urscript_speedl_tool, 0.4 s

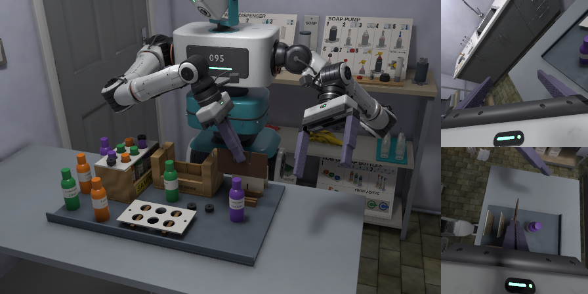R 41 542 1023, 45 88 -16, -33 0 -94, 2. L 216 487 862, -26 57 -78, -61 53 59, 128. Base. Camera 1541, -1 45 89, 100 2 0

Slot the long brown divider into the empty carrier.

speedl(in_tool([-0.041, -0.035, -0.193, 0.00, 0.00, 0.00]), a=5) # right
rq_move(254) # right
speedl(in_tool([0.000, 0.000, 0.000, 0.00, 0.00, 0.00]), a=5) # left
rq_move(0) # left
set_base([0.000, 0.000, 0.000])
